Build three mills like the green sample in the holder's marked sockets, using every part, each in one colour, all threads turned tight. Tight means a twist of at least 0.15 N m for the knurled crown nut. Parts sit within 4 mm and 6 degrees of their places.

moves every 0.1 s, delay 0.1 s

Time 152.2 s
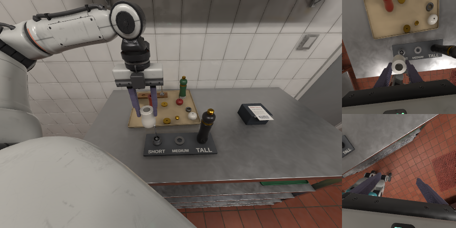C543 R617548243500600500580500441128e605494170 L478573328500600500600500505047e403518323 E536543

L509503506
L507505504
L503512503
L500521501e498504500
L498533500501500498500e493511498
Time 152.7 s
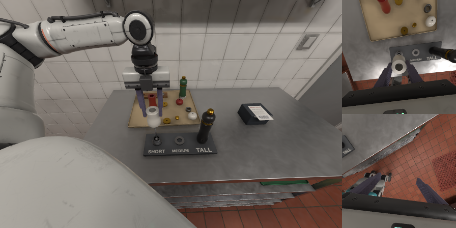C543 R617548243500600500580500441128e605494170 L482578331500600500600500505047e407517325 E536543

L497540500501500496500e487518496
L497539499500500495500e487518495
L498532500500500496500
L499523500
L499517500
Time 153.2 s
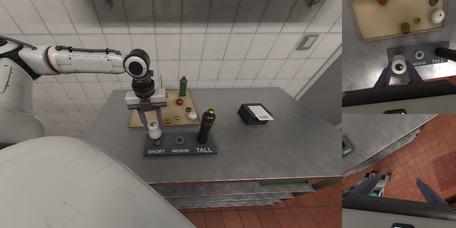C543 R617547243500600500580500441128e605494170 L480597331506600500600494505047e402525324 E536543

L500513500
L500511500
L500508500
L500506499
L501503499500500499500
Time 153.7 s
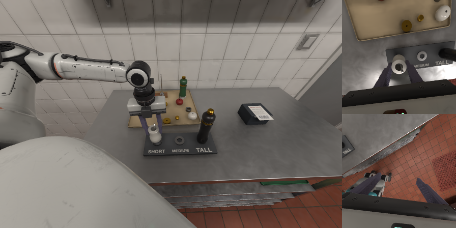C543 R617547243500600500580500441128e605494170 L480603331506600500600494505047e402527324 E536543

L502501498
L503500498500500498490
L503500499500500498490
L502500501500500499490
L502500503
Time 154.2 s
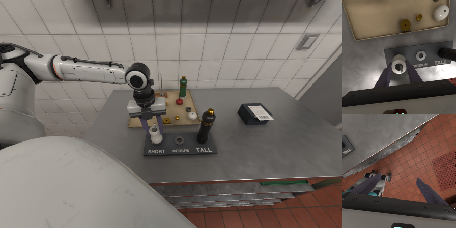C543 R617547243500600500580500441128e605494170 L481604330508600500600492505045e401527324 E536543

L501500504
L501500504
L500500502501500500500
L500500501501500501500
L500501499501500502500
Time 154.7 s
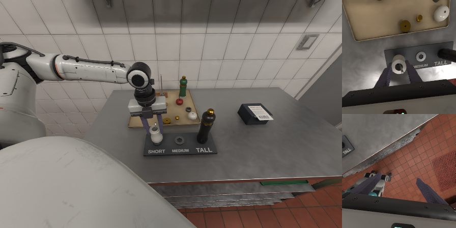C543 R617547243500600500580500441128e605494170 L482604331508600500600492505045e402527324 E536543

L500503498500500504500
L500503499500500505500
L500502500500500505500
L500501500
hold
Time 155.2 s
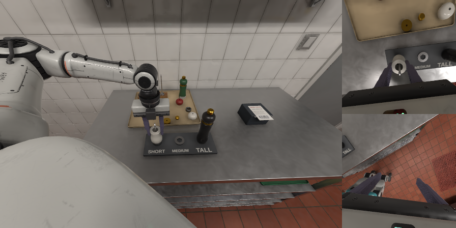C543 R617547243500600500580500441128e605494170 L482605331500600501600500505045e407525327 E536543

hold
hold
L500500500500500501500
hold
hold
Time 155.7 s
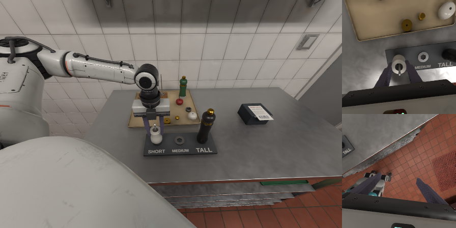C543 R617547243500600500580500441128e605494170 L482605331500600501600500505045e408525327 E536543

hold
L500503500
L501506500
L501507500
L501506500
L500503500
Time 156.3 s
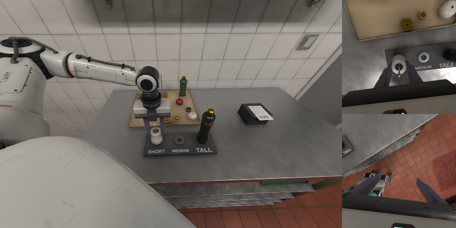C543 R617547243500600500580500441128e605494170 L482607331499600501600501505045e408525328 E536543

hold
hold
L500501500499500500515
hold
hold
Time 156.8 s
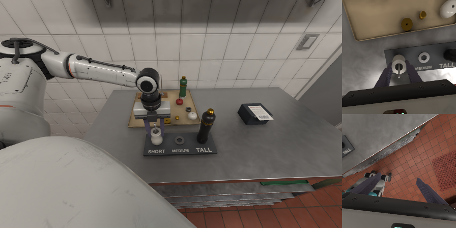C543 R617547243500600500580500441128e605494170 L482608331500600500600500505045e408526328 E536543

hold
hold
hold
L500495500
L500486500
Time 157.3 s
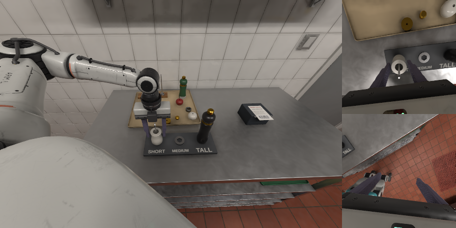C543 R617547243500600500580500441128e605494170 L482608331500600500600500505060e408526328 E536543

L501475503501500500500
L502464508503500500500e501486497
L506465520506500500500
L511476536511500501500
L514490548515500502500
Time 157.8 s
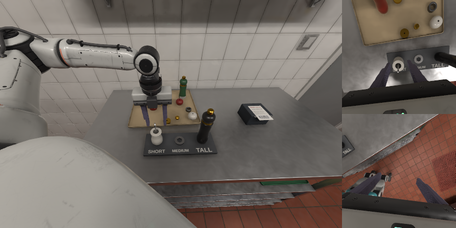C543 R617547243500600500580500441128e605494170 L484593338500600507600500505060e408521327 E536543

L515500553516500501500
L514509551516500501500e519496508
L512518547515500501500e519499508
L511527538512500500500e517505508
L507536523508500500500
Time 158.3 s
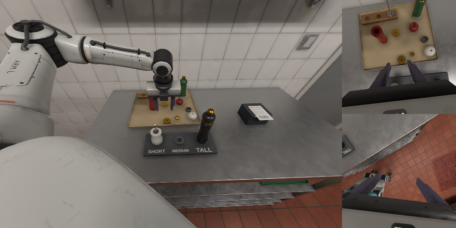C543 R617547243500600500580500441128e605494170 L492598366497593536600501505060e421519332 E536543

L503535511
L500527503
L500516500501500499500
hold
hold
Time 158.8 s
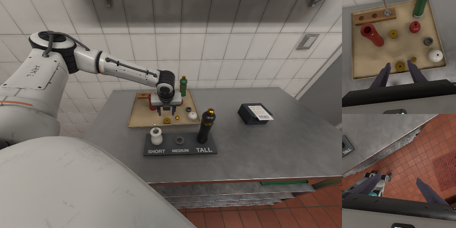C543 R617547243500600500580500441128e605494170 L493610368498592539600500505060e424523334 E536543

hold
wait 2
L500508500500500500497
L500517500
L499521500e502516503
L499520500
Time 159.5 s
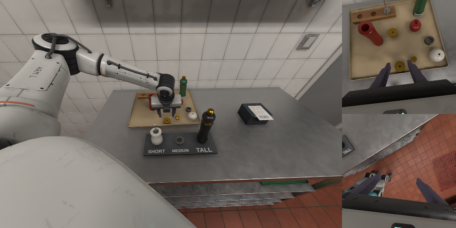C543 R617547243500600500580500441128e605494170 L493615368498592539600500505060e425527335 E536543

L499516500
L501511500
L501507500
hold
hold
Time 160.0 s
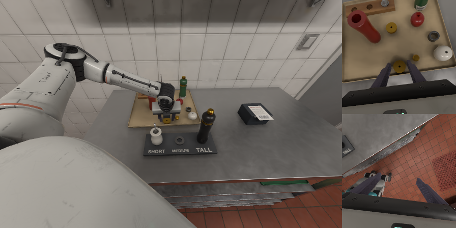C543 R617547243500600500580500441128e605494170 L493622368498592539600500505057e426530336 E536543

hold
L500499500500500500460
L500499500500500500460
L500500500500500500460
L500500500500500500460
L500500500500500500490
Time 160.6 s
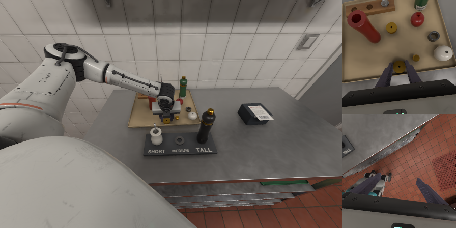C543 R617547243500600500580500441128e605494170 L493622368498592539600500505043e426530336 E536543

L500500500500500500490
L500495500500500500490
L500486500
L500474498500499500500
L500462496500498500500
L499456490500494500500
L497455481499488500500e500480496
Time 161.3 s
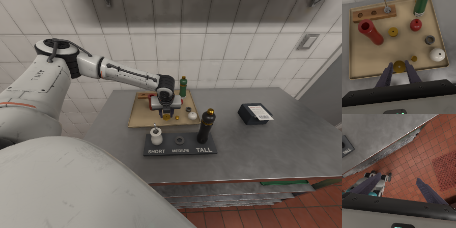C543 R617547243500600500580500441128e605494170 L493611368497592539600500507043e423526334 E536543

L495459473499483500500e506479497
L494464465500478501500e511480499
L494468460500475501500e516481500
L494470458500474501500e517480499
L493470457499474501500
